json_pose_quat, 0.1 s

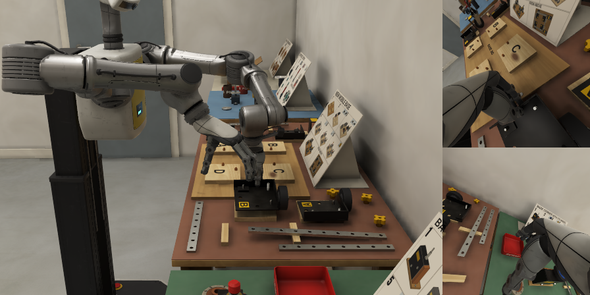R 433 -480 1073, 4 0 -100, 94 -35 4, 104, tips 9 -10 133, 25 112 135, 7 113 135, -11 113 131. L 519 -137 894, 0 -32 -95, 0 -95 32, 2, tips 17 -40 134, 26 -58 135, 6 -58 135, -12 -55 131. Base. Camera 455 -1566 1508, -3 94 -33, 100 3 -2
{"right": {"position": [0.433, -0.480, 1.073], "rotation": [0.012, 0.821, 0.571, 0.017], "gripper": 0.104, "thumb": [0.009, -0.010, 0.133], "index": [0.025, 0.112, 0.135], "middle": [0.007, 0.113, 0.135], "ring": [-0.011, 0.113, 0.131]}, "left": {"position": [0.519, -0.137, 0.894], "rotation": [0.161, 0.987, -0.002, -0.001], "gripper": 0.002, "thumb": [0.017, -0.040, 0.134], "index": [0.026, -0.058, 0.135], "middle": [0.006, -0.058, 0.135], "ring": [-0.012, -0.055, 0.131]}, "base": [0.000, 0.000, 0.000]}

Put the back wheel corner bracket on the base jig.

{"left": {"position": [0.519, -0.137, 0.897], "rotation": [0.172, 0.985, -0.002, 0.000], "gripper": 0.000, "thumb": [0.019, -0.066, 0.123], "index": [0.022, -0.045, 0.129], "middle": [0.006, -0.052, 0.132], "ring": [-0.011, -0.052, 0.130]}}
